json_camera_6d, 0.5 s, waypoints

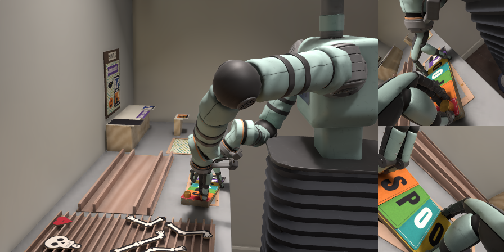R 58 182 1305, -5 97 25, -97 -10 23, 81, tips 13 -8 104, 18 86 105, 4 85 106. L 43 195 1165, -2 97 25, 5 25 -97, 15, tips 13 -25 104, 21 -53 106, 6 -53 105. Base. Camera 505, 2 -97 -25
{"right": {"position": [0.058, 0.182, 1.305], "rotation": [-0.249, 0.228, -0.941, -0.968, -0.104, 0.230], "gripper": 0.081, "thumb": [0.013, -0.008, 0.104], "index": [0.018, 0.086, 0.105], "middle": [0.004, 0.085, 0.106]}, "left": {"position": [0.043, 0.195, 1.165], "rotation": [0.999, 0.005, 0.053, 0.050, 0.249, -0.967], "gripper": 0.015, "thumb": [0.013, -0.025, 0.104], "index": [0.021, -0.053, 0.106], "middle": [0.006, -0.053, 0.105]}, "base": [0.000, 0.000, 0.000]}

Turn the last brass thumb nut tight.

{"right": {"position": [0.058, 0.185, 1.307], "rotation": [-0.243, 0.230, -0.942, -0.969, -0.099, 0.226], "gripper": 0.066, "thumb": [0.011, 0.012, 0.107], "index": [0.018, 0.075, 0.107], "middle": [0.004, 0.083, 0.106]}, "left": {"position": [0.043, 0.195, 1.165], "rotation": [1.000, 0.020, -0.006, -0.011, 0.248, -0.969], "gripper": 0.000, "thumb": [0.013, -0.028, 0.103], "index": [0.020, -0.049, 0.105], "middle": [0.006, -0.051, 0.104]}, "base": [0.000, 0.000, 0.000]}
